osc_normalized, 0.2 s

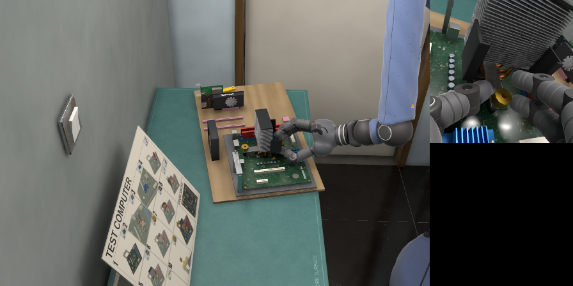R 759 14 866, 87 -25 -42, -6 -91 41, 20, tips 0 -22 176, 15 21 178, -15 21 178. Base. Camera 829 1218 1939, 8 -74 -67, -100 -9 -3

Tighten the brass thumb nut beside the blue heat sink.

[-0.002, -0.014, -0.001, -0.002, 0.001, 0.232, 0.74, 0.000, 0.000, 0.000, 0.000, 0.000, 0.000, 0.000, 0.000, 0.000, 0.000, 0.000, 0.000]
